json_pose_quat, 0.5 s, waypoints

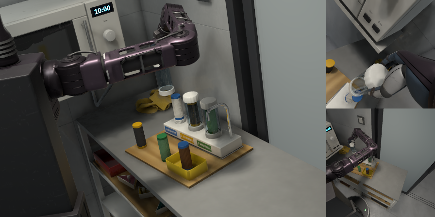R 459 -376 306, 0 0 -100, 74 67 0, 50, tips 13 7 105, 17 71 105, 3 70 105, -11 64 102, -24 66 92. Base. Camera -1150 -491 845, 91 8 -41, 0 -98 -18
{"arm": {"position": [0.459, -0.376, 0.306], "rotation": [0.001, 0.407, 0.913, 0.001], "gripper": 0.050, "thumb": [0.013, 0.007, 0.105], "index": [0.017, 0.071, 0.105], "middle": [0.003, 0.070, 0.105], "ring": [-0.011, 0.064, 0.102], "little": [-0.024, 0.066, 0.092]}, "base": [0.000, 0.000, 0.000]}

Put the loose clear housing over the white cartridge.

{"arm": {"position": [0.465, -0.403, 0.302], "rotation": [0.002, 0.406, 0.914, -0.001], "gripper": 0.036, "thumb": [0.013, 0.021, 0.103], "index": [0.018, 0.062, 0.104], "middle": [0.004, 0.064, 0.104], "ring": [-0.011, 0.065, 0.102], "little": [-0.023, 0.068, 0.092]}}
